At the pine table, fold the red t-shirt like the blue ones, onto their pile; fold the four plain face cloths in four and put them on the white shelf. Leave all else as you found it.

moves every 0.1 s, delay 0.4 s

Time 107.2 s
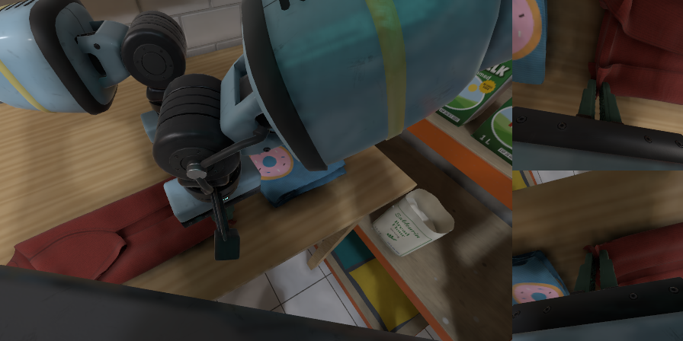C554 R489592289496600507412500452008e560503280 L475591315504600493413500452008e399538298 E509554

R513481508e519502500 L513481508
R515482509e518499497 L515482509
R516484509 L516484509
R517485510 L517485510
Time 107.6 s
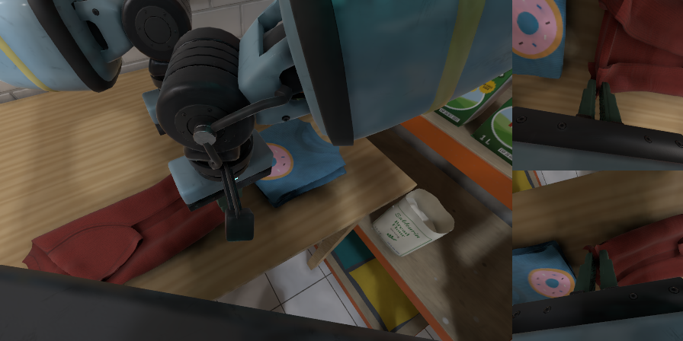C554 R493584291496600507412500452008e566500278 L479583317504600493412500452008e403534300 E509554

R518485511 L519485511
R520486512e520504498 L521486512
R522488513e522509500 L522487513
R523490513e522508499 L523489514
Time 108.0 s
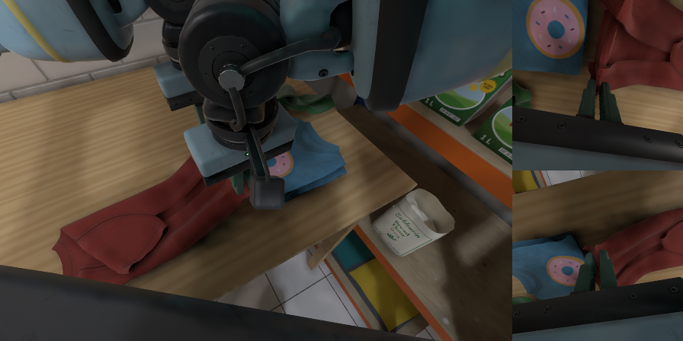C554 R499575294496600507412500452008e574500277 L485575321504600492412500452008e410530302 E509554

R523492513 L523493514501500500500
R523495514 L523496514
R523500514500500499500 L523501513
R522505513 L522505513
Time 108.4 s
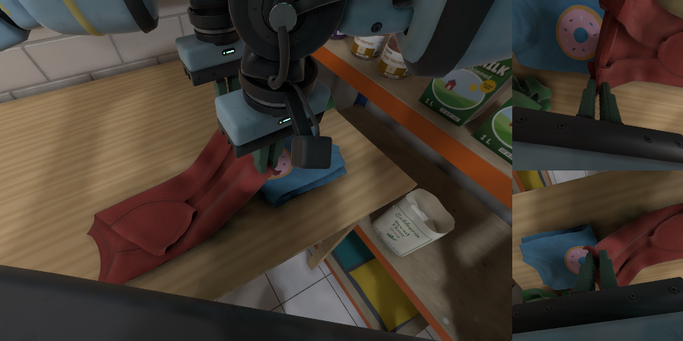C554 R508569300496600507412500452008e583502276 L494568326504600492412500452008e420526305 E509554

R521509512 L521509513
R519511511 L519511512
R517513510 L517513510
R514514509 L514514509e519504501
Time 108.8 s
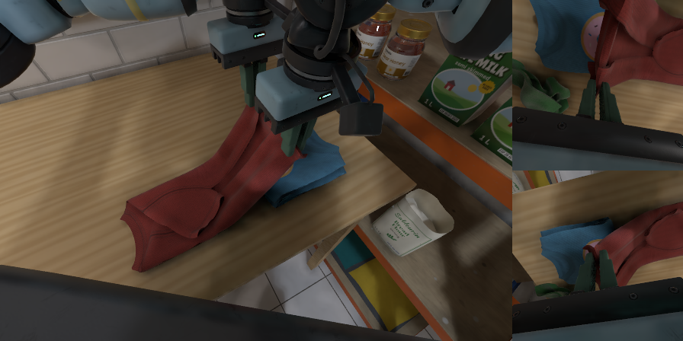C554 R518568306496600507412500452008e592504275 L504567332504600493412500452008e432526306 E509554

R512515508e508507499 L512516508e515504500
R511517506e507506499 L511517506
R510517505 L510517505
R508517504 L508517505
